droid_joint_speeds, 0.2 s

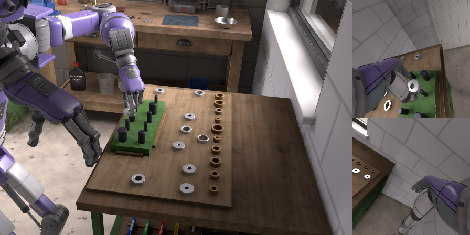R joints 29 116 21 112 104 -66 32, 457 -337 325, 0 0 -100, 100 0 0, 96, tips 15 -12 123, 21 106 124, 4 106 125, -13 107 122. L joints 112 74 -84 136 81 -56 15, 400 154 120, 0 0 -100, -64 76 0, 21, tips 15 -22 124, 15 -71 125, 6 -45 63, -10 -43 56. Torso joints 412. Base. Camera 742 -783 690, -17 84 -51, 97 22 4

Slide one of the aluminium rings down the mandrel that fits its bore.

[0.00, 0.00, 0.00, 0.00, 0.00, 0.00, 0.00, 0.00, 0.000, 0.000, 0.000, 0.000, 0.000, 0.000, 0.000, 0.000, 0.000, 0.000, 0.000, 0.000, -0.13, 0.09, -0.06, 0.11, -0.18, 0.10, 0.05, 0.94, 0.000, 0.000, 0.000, 0.000, 0.000, 0.000, 0.000, 0.000, 0.000, 0.000, 0.000, 0.000, 0.000, 0.000, 0.000, 0.00]
